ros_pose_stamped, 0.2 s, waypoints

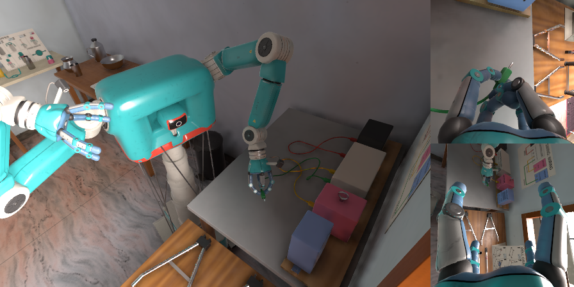R 339 -260 501, 38 76 -53, 92 -37 12, 126, tips 0 -73 123, 72 0 123, 0 72 123, -72 0 123. L 487 132 98, 53 -29 -80, 70 -38 60, 0, tips 0 -16 97, 11 0 120, 0 16 73, -11 0 121. Base. Camera 884 -272 834, -65 38 -65, 57 81 -10
right_pose: {position: {x: 0.3392, y: -0.2604, z: 0.5007}, orientation: {x: -0.709, y: -0.512, z: -0.429, w: 0.226}}
right_gripper: {position: 0.1261}
right_thumb: {thumb_x: 0.0000, thumb_y: -0.0726, thumb_z: 0.1232}
right_index: {index_x: 0.0724, index_y: 0.0000, index_z: 0.1233}
right_middle: {middle_x: 0.0000, middle_y: 0.0724, middle_z: 0.1233}
right_ring: {ring_x: -0.0724, ring_y: 0.0000, ring_z: 0.1233}
left_pose: {position: {x: 0.4866, y: 0.1318, z: 0.0985}, orientation: {x: 0.815, y: 0.483, z: 0.160, w: 0.276}}
left_gripper: {position: 0.0000}
left_thumb: {thumb_x: 0.0000, thumb_y: -0.0161, thumb_z: 0.0970}
left_index: {index_x: 0.0110, index_y: 0.0000, index_z: 0.1202}
left_middle: {middle_x: 0.0000, middle_y: 0.0156, middle_z: 0.0731}
left_ring: {ring_x: -0.0109, ring_y: 0.0000, ring_z: 0.1207}
base: {forward: 0.0000, left: 0.0000, turn_left: 0.000}

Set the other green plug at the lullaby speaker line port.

right_pose: {position: {x: 0.3393, y: -0.2605, z: 0.5005}, orientation: {x: -0.708, y: -0.512, z: -0.429, w: 0.226}}
left_pose: {position: {x: 0.5056, y: 0.1100, z: 0.0946}, orientation: {x: 0.759, y: 0.568, z: 0.192, w: 0.253}}
left_thumb: {thumb_x: 0.0000, thumb_y: -0.0235, thumb_z: 0.0852}
left_index: {index_x: -0.0052, index_y: 0.0000, index_z: 0.1100}
left_middle: {middle_x: 0.0000, middle_y: 0.0170, middle_z: 0.0789}
left_ring: {ring_x: 0.0054, ring_y: 0.0000, ring_z: 0.1104}
base: {forward: 0.0000, left: 0.0000, turn_left: 0.001}
